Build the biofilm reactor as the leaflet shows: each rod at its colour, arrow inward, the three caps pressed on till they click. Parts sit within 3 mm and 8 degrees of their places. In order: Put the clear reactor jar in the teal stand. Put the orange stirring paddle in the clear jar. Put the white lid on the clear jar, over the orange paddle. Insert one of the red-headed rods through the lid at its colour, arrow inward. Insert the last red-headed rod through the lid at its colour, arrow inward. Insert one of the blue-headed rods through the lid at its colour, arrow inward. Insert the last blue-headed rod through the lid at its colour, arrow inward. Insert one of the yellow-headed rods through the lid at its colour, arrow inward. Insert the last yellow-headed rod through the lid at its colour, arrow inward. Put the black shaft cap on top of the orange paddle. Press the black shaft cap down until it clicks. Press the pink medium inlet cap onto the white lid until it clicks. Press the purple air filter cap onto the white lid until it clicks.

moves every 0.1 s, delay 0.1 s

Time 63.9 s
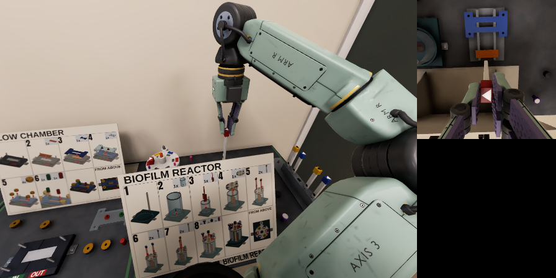C536 R512562339501600500599499517013e570539278

R438485500e466483528
R444487500e468492531
R453490500500499501500e472499530
R468493500e480501522
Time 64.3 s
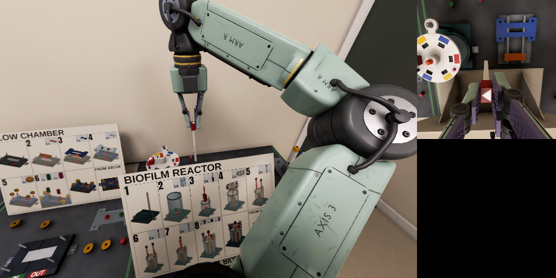C536 R487556339501600500599499517013e556532290

R481495500e487501513
R491498500e494501506
hold
R500500500
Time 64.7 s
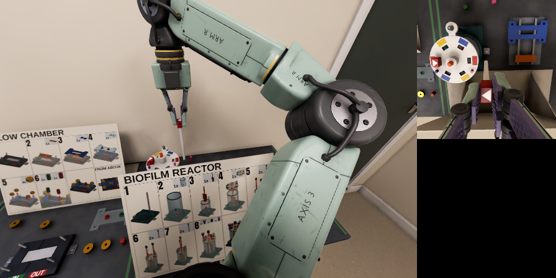C536 R479554339500600500598500517013e549532297

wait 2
R496500500
R490500500
R482500499500499500500e488501511
R477500499e484502515
